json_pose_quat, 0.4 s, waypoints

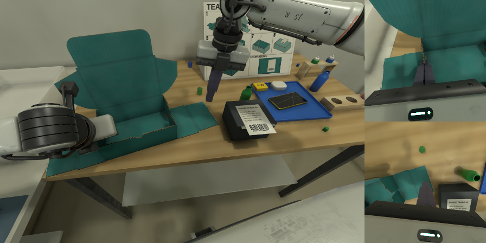R 494 -226 77, 3 8 -100, -41 -91 -9, 0. L 483 131 19, 59 4 -81, 7 -100 0, 3. Base. Head -17 49. Camera 143 -23 402, 63 -19 -75, -29 -96 0
{"right": {"position": [0.494, -0.226, 0.077], "rotation": [0.044, -0.977, 0.208, -0.005], "gripper": 0.000}, "left": {"position": [0.483, 0.131, 0.019], "rotation": [0.009, -0.950, -0.033, -0.309], "gripper": 0.003}, "base": [0.000, 0.000, 0.000], "head": [-0.299, 0.851]}

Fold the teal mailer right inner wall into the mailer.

{"right": {"position": [0.498, -0.254, 0.033], "rotation": [0.001, -1.000, -0.030, 0.001]}, "left": {"position": [0.482, 0.130, 0.006], "rotation": [0.008, -0.954, -0.032, -0.298], "gripper": 0.000}}
